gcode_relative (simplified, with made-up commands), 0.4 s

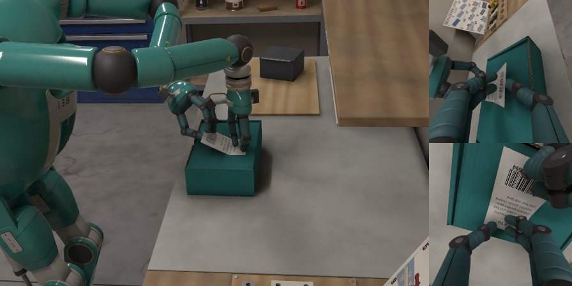R 588 -64 893, 1 0 -100, -36 93 0, 13, tips 0 -15 146, 12 15 147, -12 14 147. L 498 -49 914, 59 -64 -50, -66 -2 -75, 12, tips 0 15 145, 12 -13 147, -12 -13 147. Base. Camera 729 -1319 1602, -14 86 -49, 99 13 -6

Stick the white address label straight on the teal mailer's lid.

T1 G91 G1 X0.0 Y0.0 Z0.0 A0.0 B0.0 C0.0 S15.7
T1 M100 (thumb) 0.0 -0.9 -0.3
T1 M100 (index) 0.0 -1.0 0.1
T2 G91 G1 X-0.5 Y0.0 Z0.5 A0.0 B0.0 C0.0 S11.0
T2 M100 (thumb) 0.0 -1.0 -0.1
